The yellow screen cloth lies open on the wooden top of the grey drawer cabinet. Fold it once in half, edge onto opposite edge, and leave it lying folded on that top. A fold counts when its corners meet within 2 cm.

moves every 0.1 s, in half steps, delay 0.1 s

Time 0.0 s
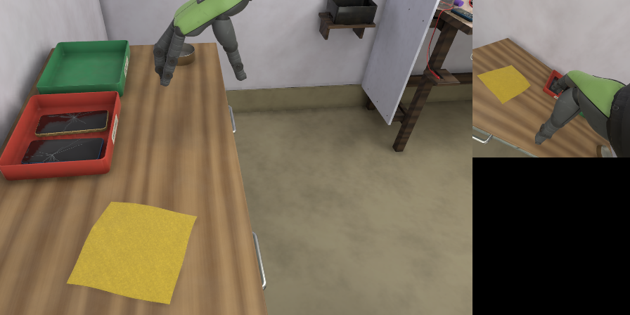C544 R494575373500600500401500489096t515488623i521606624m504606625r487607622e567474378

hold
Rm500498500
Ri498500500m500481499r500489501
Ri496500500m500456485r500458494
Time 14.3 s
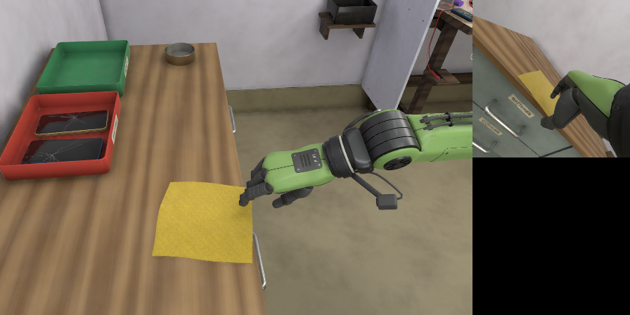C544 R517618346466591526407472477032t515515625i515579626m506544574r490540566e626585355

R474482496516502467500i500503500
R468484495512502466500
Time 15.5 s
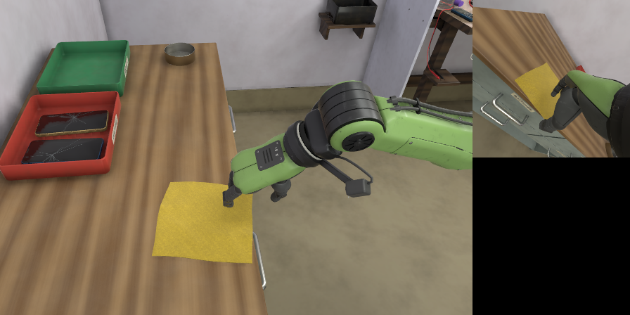C544 R515616344499596528401502489041t515508625i515585626m506544574r490540566e609586347

R513510491483524492500
R513512491485522492500
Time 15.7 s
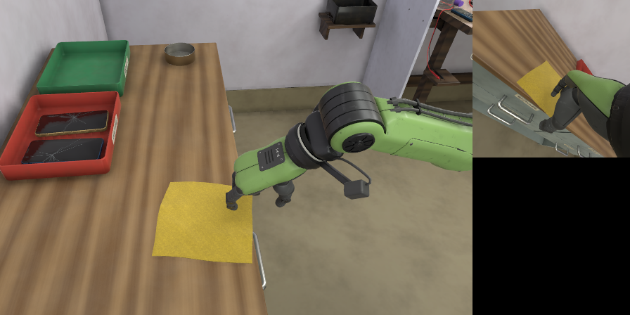C544 R516618342505598521400505499041t515508625i515585626m506544574r490540566e609586346

R513514491487520495500
R508510494493512496500
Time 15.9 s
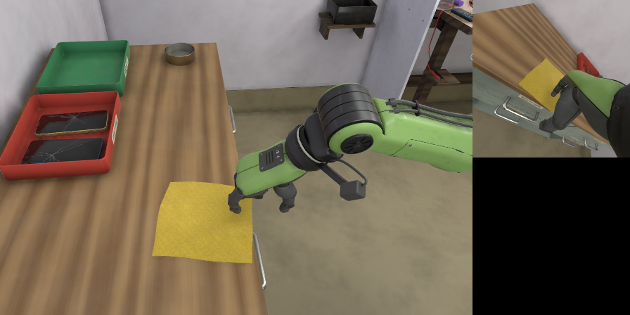C544 R518619341507598517400507504041t515508625i515585626m506544574r490540566e609586346

R502504499
R500500500500502500500
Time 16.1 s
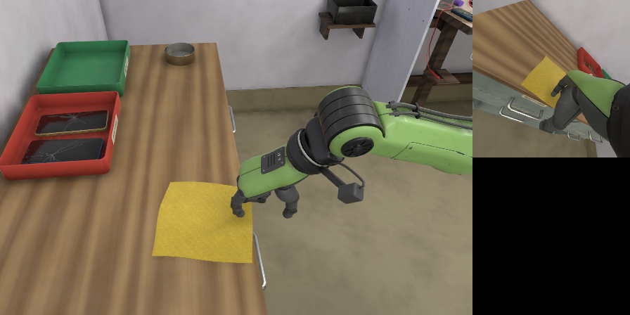C544 R518620341509599514401508508041t515508625i515585626m506544574r490540566e609586345

hold
hold
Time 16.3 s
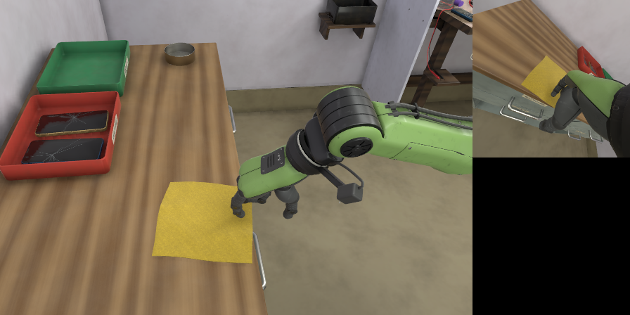C544 R518620341509599514401508509041t515508625i515585626m506544574r490540566e609586345

R500500500
R498504500
R498508500500500500500
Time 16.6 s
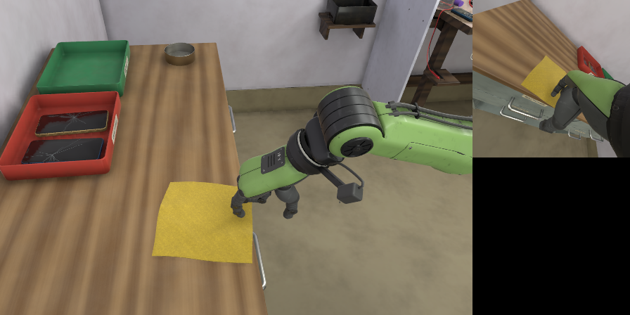C544 R518620341509599514401508509041t515508625i515585626m506544574r490540566e609586345

R498510500
R500510500
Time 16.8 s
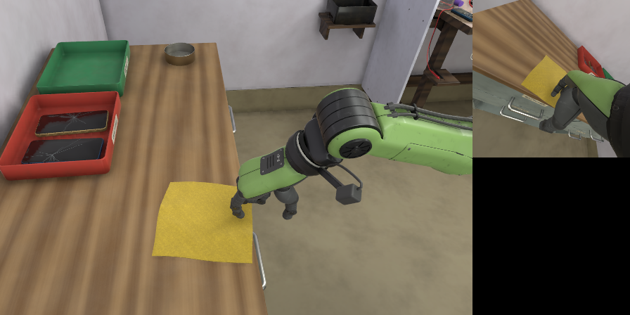C544 R518621341509599513401508508041t515508625i515585626m506544574r490540566e609586345

R500510500
R500510500
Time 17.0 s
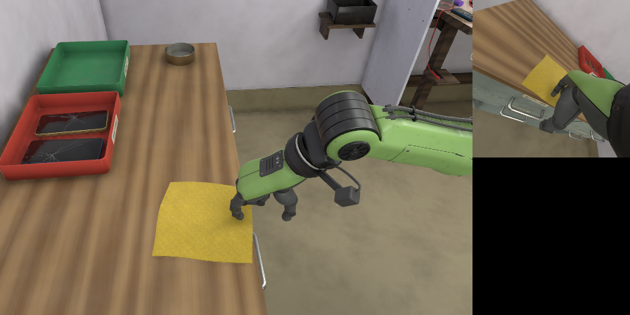C544 R518622341509599513401508508041t515508625i515585626m506544574r490540566e609586345

R500510500
R500510498500500500500
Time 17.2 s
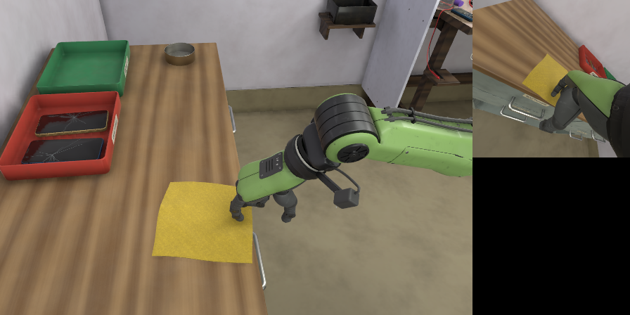C544 R518623341509599513401508508041t515508625i515585626m506544574r490540566e609586345

R500510498
R500500500
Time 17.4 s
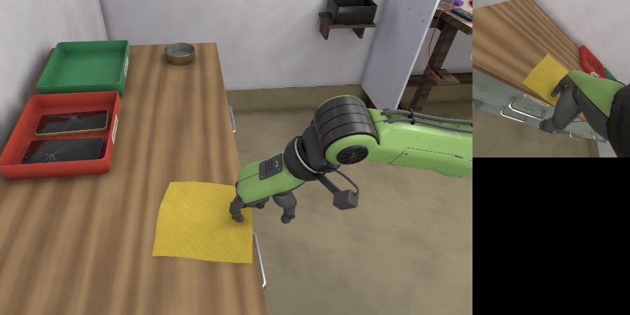C544 R518623341508599513401507508041t515508625i514585625m506544574r490540566e609586345

hold
hold
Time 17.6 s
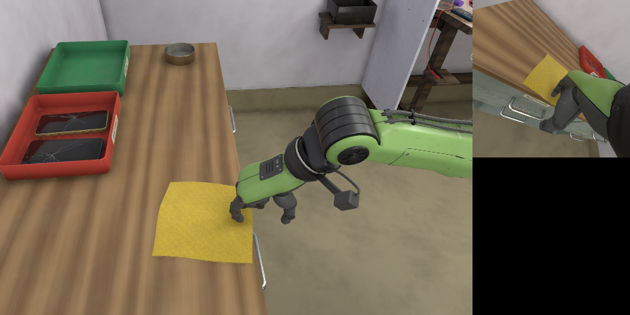C544 R518623341509599513401508508041t515508625i515585626m506544574r490540566e609586345

R500500498500500500500
hold
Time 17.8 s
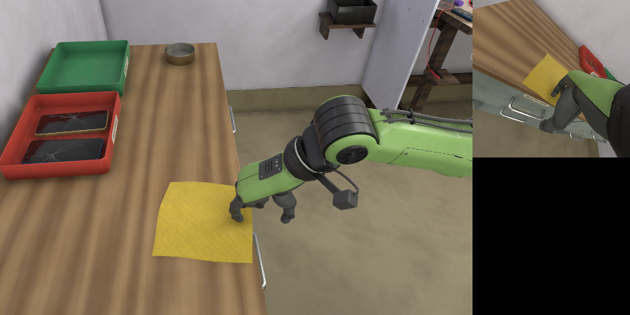C544 R518623341509599513401508508041t515508625i515585626m506544574r490540566e609586345

hold
R504506501497500512500
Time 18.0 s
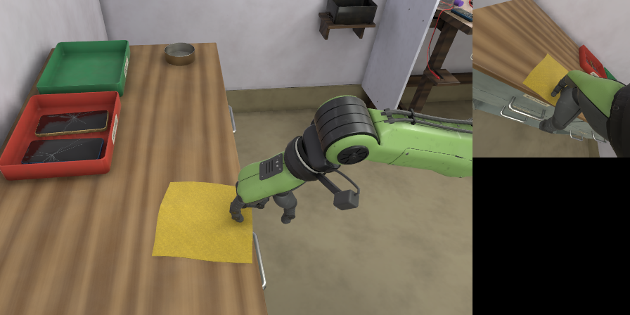C544 R518623341508599513401507508041t515508625i515585626m506544574r490540566e609586345

R506512501494500525500
R510514502493500531500
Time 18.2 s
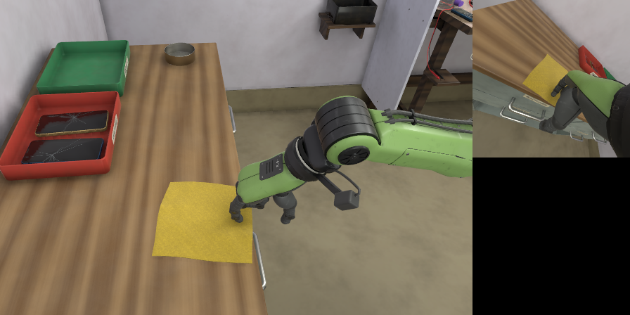C544 R518624341500599511400499508041t515508625i515585626m506544574r490540566e614587347

R508516502490500533500
R503516503488498534500
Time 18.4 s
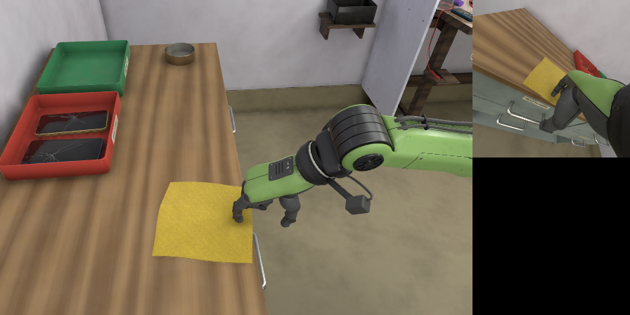C544 R518625341488599508401487508042t515508625i515586626m506544574r490540566e620587349

R501516502489498530500
R494512501493498519500
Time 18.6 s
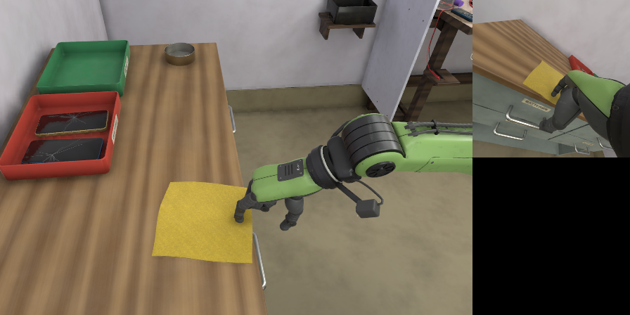C544 R518626341479598505403478508041t515508625i515585626m506544574r490540566e626587351

R484508498
R480506497499500504500
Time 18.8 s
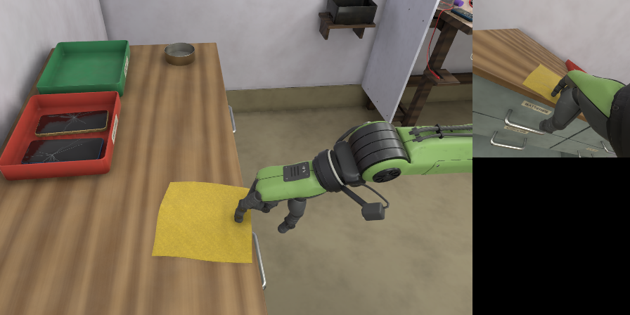C544 R517627341473596502404473508042t515508625i515586625m506544574r490540566e626587351

R482508498496498507500t500503500i500497500
R488510499493498519500t501508500i501491500
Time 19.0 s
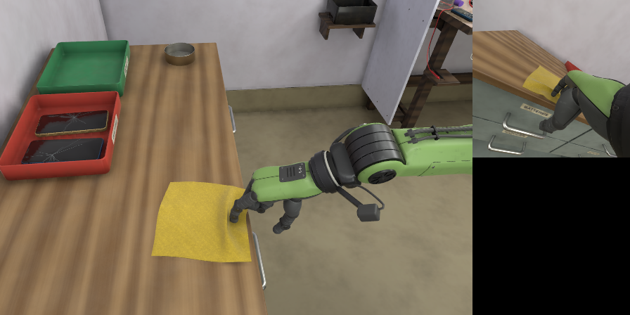C544 R514627341470595501405470508041t515509625i515585625m506544574r490540566e625587351

R493512502490496526500t500502500i500497500
R497512503490494526500t500499500
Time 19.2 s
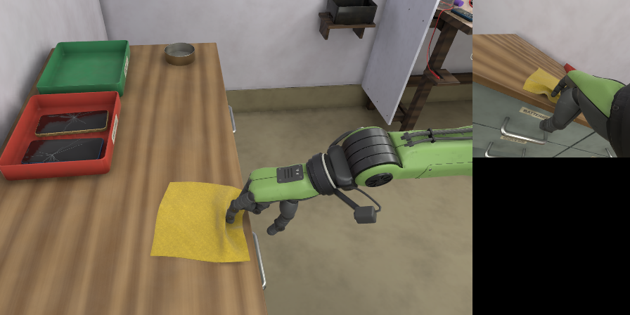C544 R513627341463593499407463508035t515513625i515582625m506544574r490540566e627586352

R498512501491494522500t500509499i501489499m500500499r500500499
R496506501495496513500t500502500i500496500m500500501r500500501
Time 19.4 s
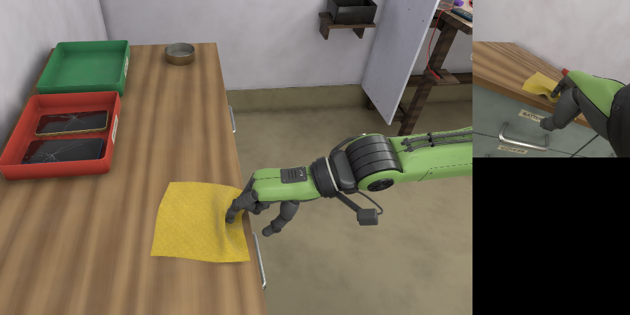C544 R513628341455589495411455507036t515512625i515582625m506544574r490540566e628586353

R496502501t500504500i500495500m500500501
R498502501502500500500t500504500i500494500m500499500r500500501
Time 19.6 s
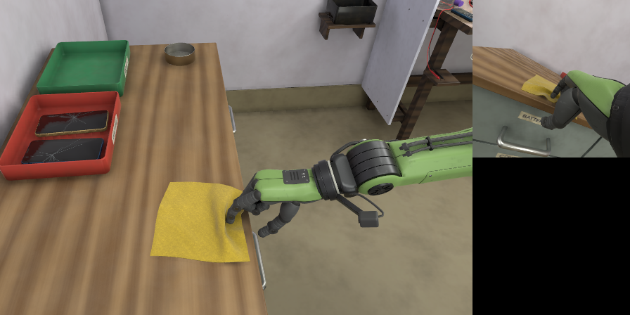C544 R512628341451587493413451507030t515516624i515579625m506544574r490540566e629586353

R499502504t501516497i502484497m500500497r500500497
R501502504502498500500t500504500i500495500m499500500r500500499
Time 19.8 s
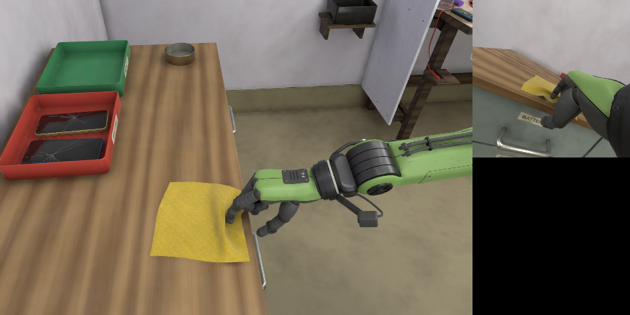C544 R512628341450587493413451507026t515519624i515577625m506543574r490540566e628586353

R503502505504498501500t500505499i500493499m500501500
R505502505504498501500t501514497i502483497m500500498r500500499
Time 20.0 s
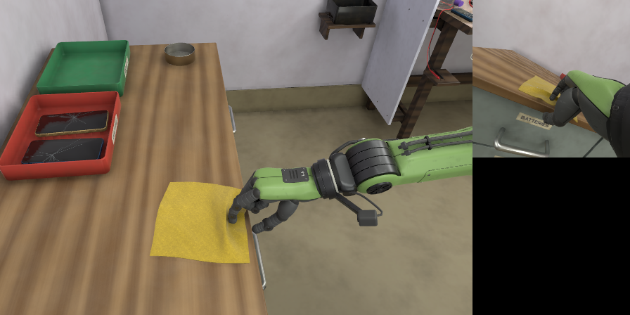C544 R512628342450586493414450506018t515525624i516572625m506543573r490540565e629586354

R504502507504498501500t500502501i500497501m500500501r500500501
R504502507502498500500t500497501i500501501
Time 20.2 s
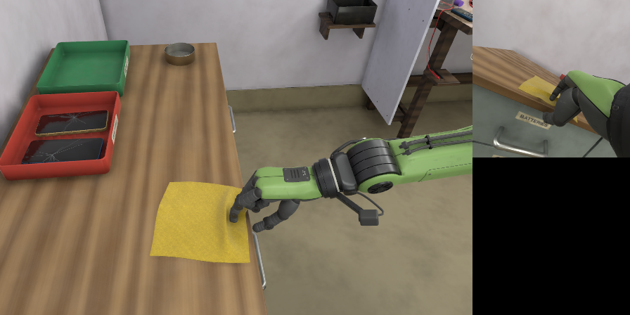C544 R512627342449586494414449504007t516532623i516566624m506544572r490540564e629585355

R505504505502498500500t500501500i500497499m500500501r500501500
R503502505503498503500t500506498i500492498m500500498r500500498
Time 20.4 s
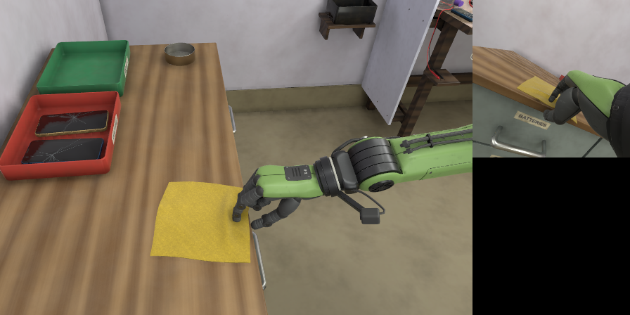C544 R513627343448585494414448503013t516528624i516569625m506543574r490540565e630585355

R503500505503498503500t499501500i499498500m500500501r500500501
R505500505503498503500t499499501i499499501
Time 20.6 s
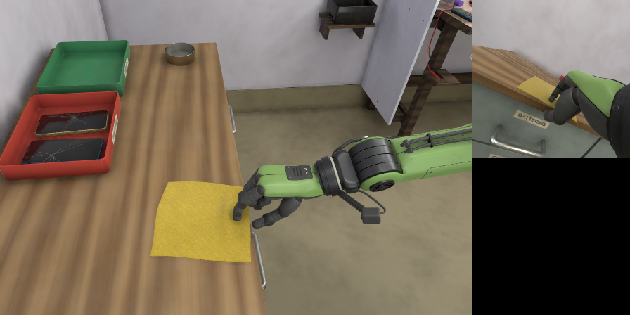C544 R513627343447585495415447502007t516533623i516566624m506543572r490541564e630585356

R505500505503498503500t499499502i499499501m500500502
R504500507503498503500t500501501i500496500
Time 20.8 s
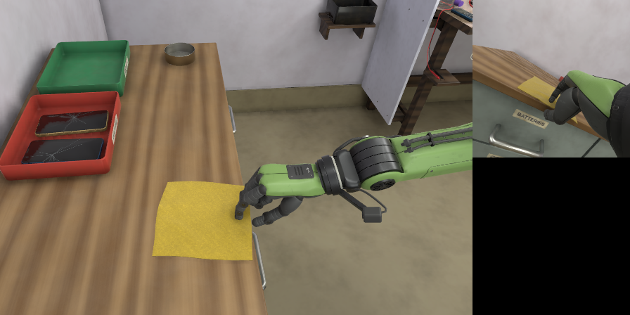C544 R514627344446584495416446500009t515531624i515567626m506543574r490540566e631585357

R505498505501498504500t500504500i500494500
R505498505501498504500t500505500i500494500
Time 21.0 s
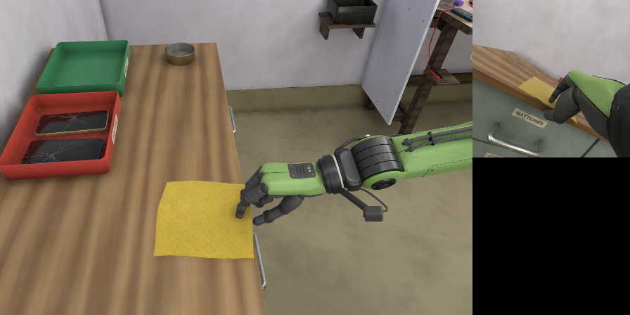C544 R514627345446584495416446499008t515532624i515565626m506543574r490540566e631584357

R505498505503498505500i500494500
R507498506501498502500t500501500i501496499
